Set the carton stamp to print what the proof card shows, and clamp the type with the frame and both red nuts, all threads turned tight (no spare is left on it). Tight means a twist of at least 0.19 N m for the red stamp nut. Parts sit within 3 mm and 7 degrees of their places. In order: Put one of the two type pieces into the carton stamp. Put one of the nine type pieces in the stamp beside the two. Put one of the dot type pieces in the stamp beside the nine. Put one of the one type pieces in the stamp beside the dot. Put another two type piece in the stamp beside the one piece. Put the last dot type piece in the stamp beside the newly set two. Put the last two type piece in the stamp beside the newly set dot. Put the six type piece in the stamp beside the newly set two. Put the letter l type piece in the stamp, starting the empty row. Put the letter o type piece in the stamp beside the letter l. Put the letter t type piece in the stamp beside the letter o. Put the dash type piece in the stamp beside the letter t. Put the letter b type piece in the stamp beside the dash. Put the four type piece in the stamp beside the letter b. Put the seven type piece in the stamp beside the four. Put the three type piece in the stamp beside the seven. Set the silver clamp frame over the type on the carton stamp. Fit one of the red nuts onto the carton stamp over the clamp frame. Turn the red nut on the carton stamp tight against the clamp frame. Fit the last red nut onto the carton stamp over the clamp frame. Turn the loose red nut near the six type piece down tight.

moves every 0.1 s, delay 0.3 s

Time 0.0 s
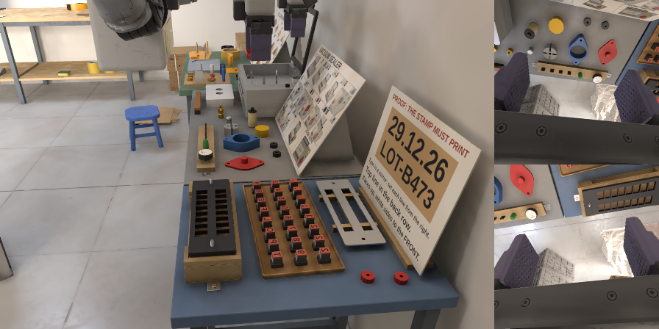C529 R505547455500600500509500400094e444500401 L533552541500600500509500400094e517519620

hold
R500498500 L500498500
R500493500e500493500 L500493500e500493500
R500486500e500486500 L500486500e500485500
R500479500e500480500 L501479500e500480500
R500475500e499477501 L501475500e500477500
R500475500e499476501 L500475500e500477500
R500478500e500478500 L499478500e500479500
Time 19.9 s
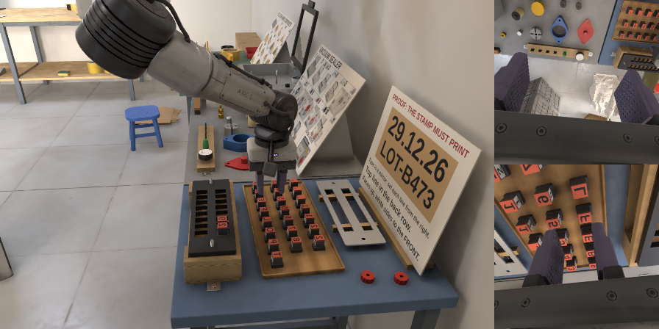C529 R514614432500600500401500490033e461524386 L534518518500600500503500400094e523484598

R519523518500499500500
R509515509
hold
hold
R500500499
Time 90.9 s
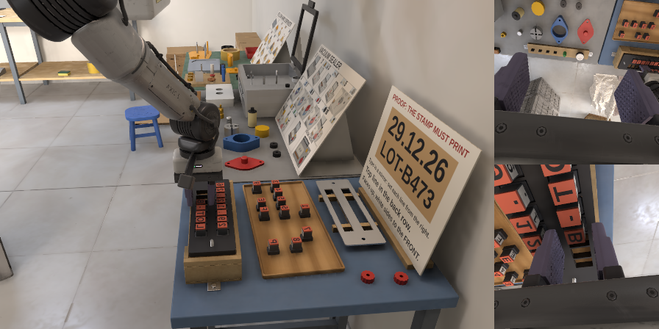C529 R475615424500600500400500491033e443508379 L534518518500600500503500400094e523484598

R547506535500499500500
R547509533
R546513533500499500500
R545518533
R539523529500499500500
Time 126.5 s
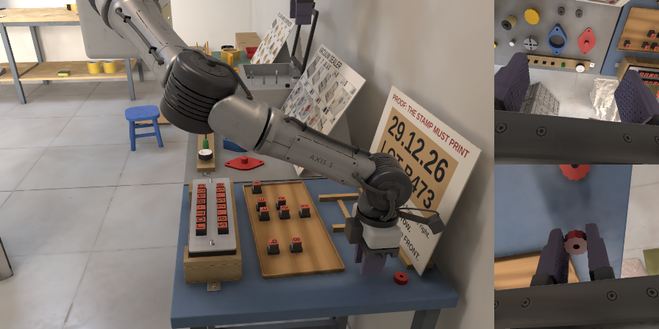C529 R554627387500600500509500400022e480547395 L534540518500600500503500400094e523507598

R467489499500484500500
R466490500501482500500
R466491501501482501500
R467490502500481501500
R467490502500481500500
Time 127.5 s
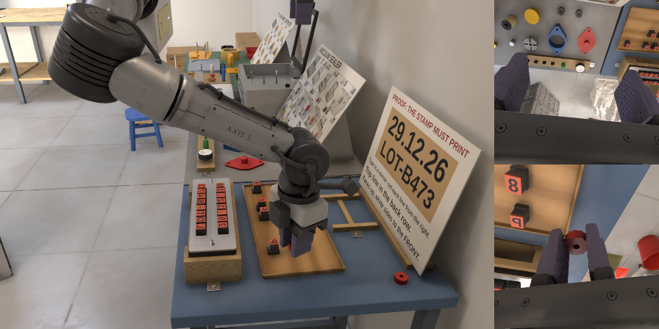C529 R519616387500600500555499416022e449528380 L534540518500600500503500400094e523507598

R466493504500482501500
R466494505500481500500e477481500
R467496506500481500500e478484501
R468498506500482500500e479484501
R470500506501482500500
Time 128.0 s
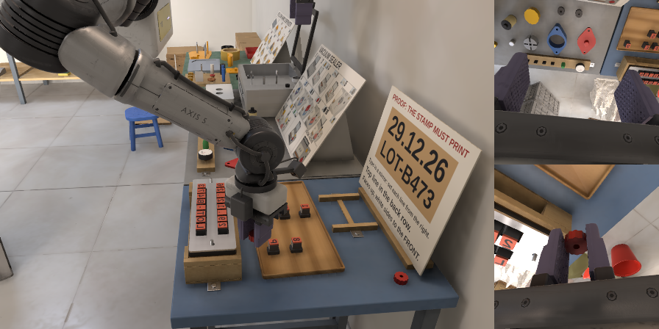C529 R501612389500600500580500440022e436517378 L534540518500600500503500400094e523507598

R476503504501482500500
R483505502500479501500
R491503501500466500500
R498501501500452500500
R500500500500444500500
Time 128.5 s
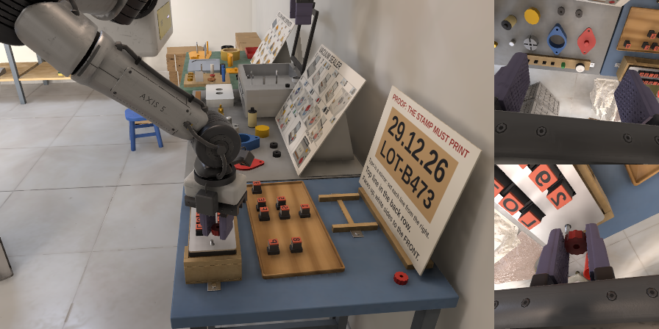C529 R485612392500600500595500470022e427509379 L534541518500600500503500400094e523507598

R500500500500442500500
R500500500500443500500e498499500
R500500500500443500500
R500500500500443500500
R500499500500446500500
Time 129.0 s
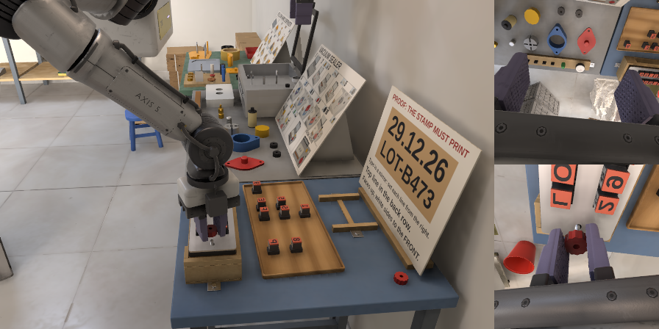C529 R483613392500600500586500551022e427508379 L534540518500600500503500400094e523507598

R501500500500465500500
hold
R500500500500498500500
hold
hold
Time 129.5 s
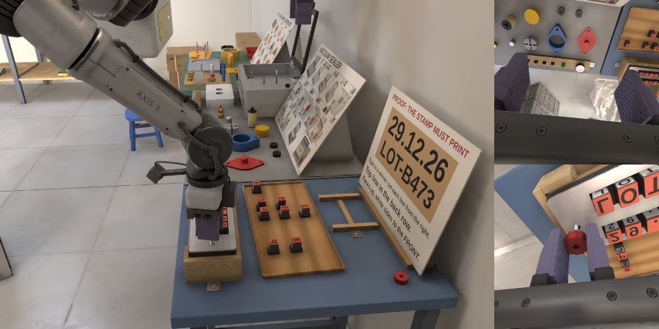C529 R483612392500600500512500599022e428507379 L534540518500600500503500400094e523507598

hold
R501505500
R502511500
R501513500
R500511499
R500507499
hold
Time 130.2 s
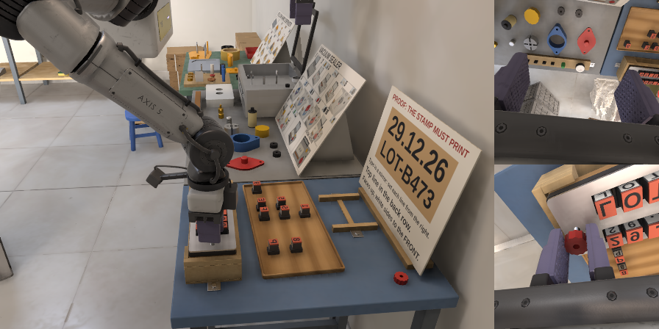C529 R483615392500600500510500599022e429509379 L534540518500600500503500400094e523507598

hold
R500500500500523500500
R500500500500546500500
R500500501500556500500e498503500
R500500501500557500500
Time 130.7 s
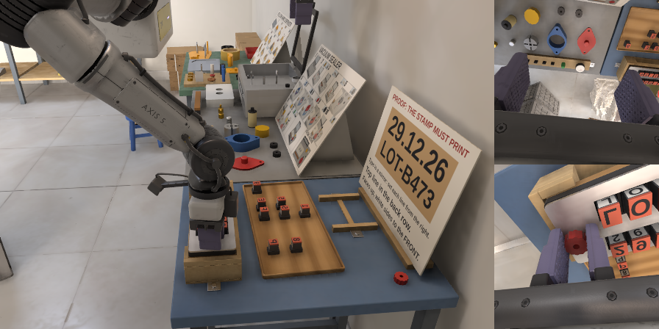C529 R484618392500600500510500599022e431510378 L534540518500600500503500400094e523507598

R500500501500557500500
R500500501500558500500
R500500501500558500500
R501500501500558500500
R501500501500557500500e498504500
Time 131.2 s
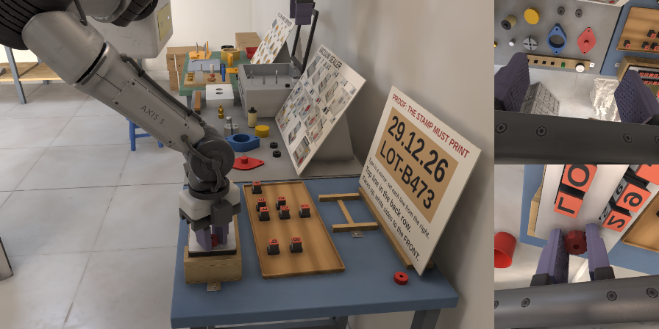C529 R483618391500600500586500550022e430511378 L534540518500600500503500400094e523507598

R501500501500557500500
R501500501499557500500
R500500501499558500500
R501500501500558500500
R500500500500558500500
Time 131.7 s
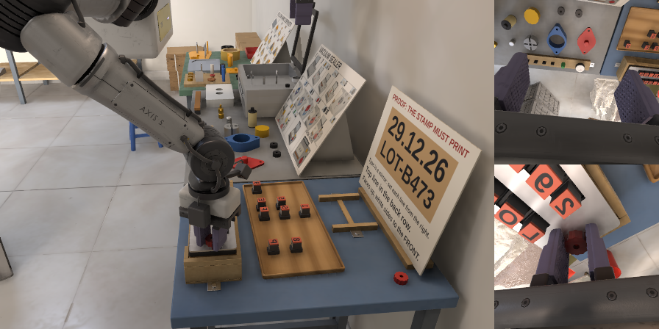C529 R483618392500600500587501451022e429512378 L533540518500600500503500400094e523507598

R500500500499558500500e498503500
R500500500499557500500
R501500500499557500500
R500500499499557500500
R500500499499557500500
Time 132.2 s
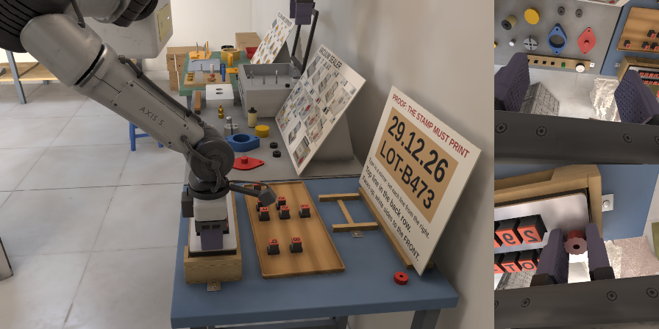C529 R483618392500600500500500400022e429512378 L534540518500600500503500400094e523507598

R500500499499558500500
R500500499499558500500e498504500
R500500499500558500500
R499500499500558500500
R499500499499557500500
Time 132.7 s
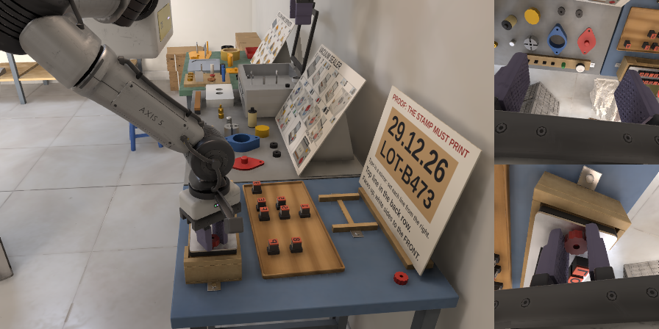C529 R484618392500600500414500449022e428512378 L534540518500600500503500400094e523507598

R499500499499557500500
R500500499500554500500
R500500499500534500500
R500500499500514500500
hold
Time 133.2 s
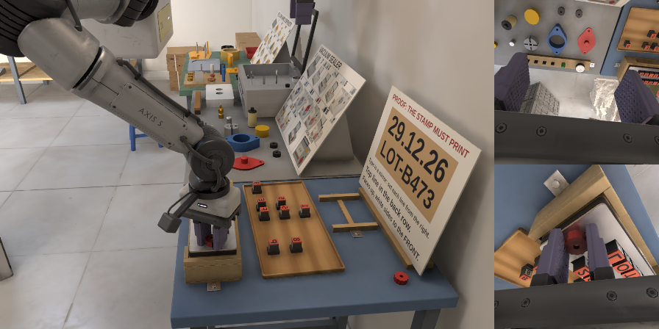C529 R484618392500600500413500549022e428513378 L534540518500600500503500400094e523507598

hold
R500500499500500500510
R500500499500500500507
hold
hold
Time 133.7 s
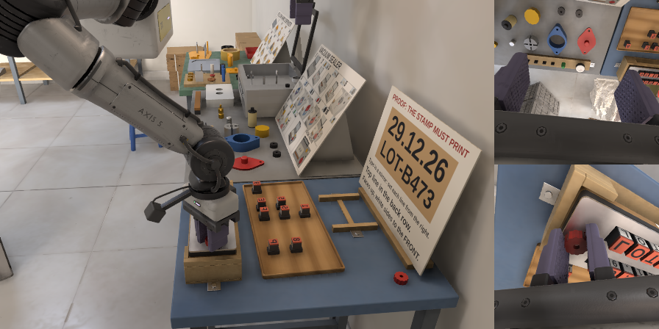C529 R484618392500600500432500573022e428513378 L534540518500600500503500400094e523507598

R500500501500496500500
R500501501500476500500e499503500
R500500501500455500500
R500500500500445500500
R500500500500443500500
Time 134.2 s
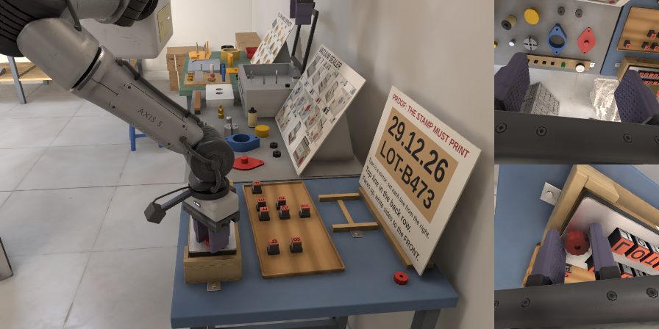C529 R484618392500600500428500569029e428513378 L534540518500600500503500400094e523507598

R500500500500443500500
R500500500500443500500
R500500500500442500500
R500500500500442500500e500502500
R500500500500443500500
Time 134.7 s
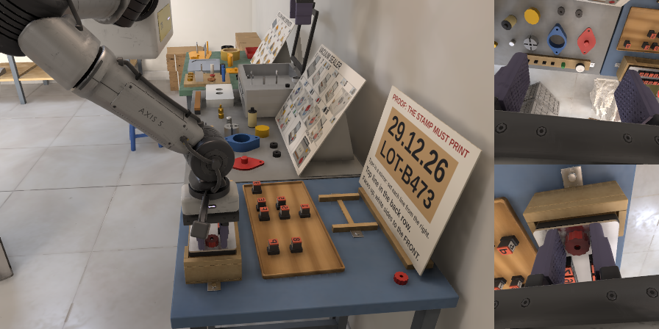C529 R484618392500600500403500477029e428513378 L534540518500600500503500400094e523507598

R500500500500443500500
R500500500500442501500
R500500500500442500500
R500500500500443500500
R500500500500443500500
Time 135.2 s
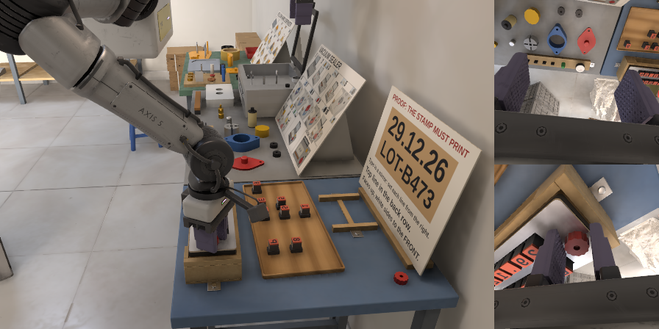C529 R484618392500600500471500404029e428513378 L534540518500600500503500400094e523507598

R500500500500442500500e499502500
R500500500500442500500
R500500500500442500500
R500500500500443500500
R500500500500443500500
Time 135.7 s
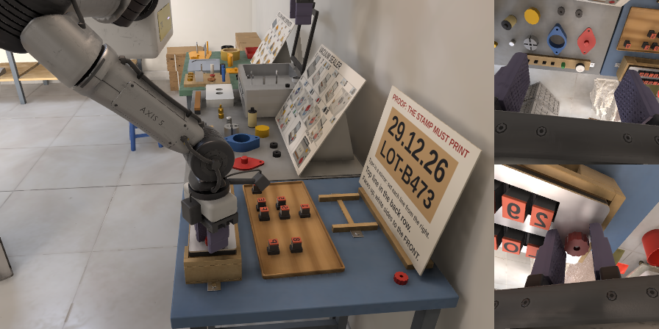C529 R484618392500600500568500427029e429512378 L534540518500600500503500400094e523507598

R500500500500442500500
R500500500500442500500
R500500500500443500500
R500500500500443500500e499502500
R500500500500443500500
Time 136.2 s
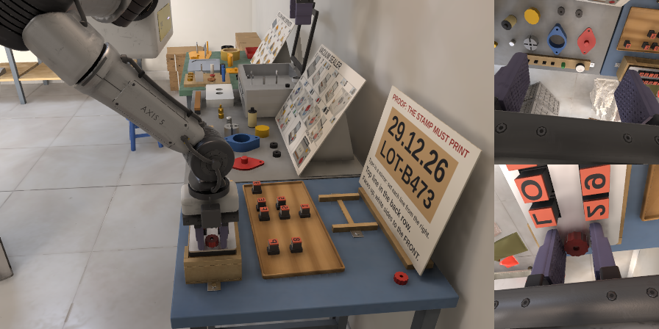C529 R484618392500600500597500523029e430511378 L534540518500600500503500400094e523507598

R500500500500443500500
R500500500500446500500
R500499500500465500500
hold
R500500500
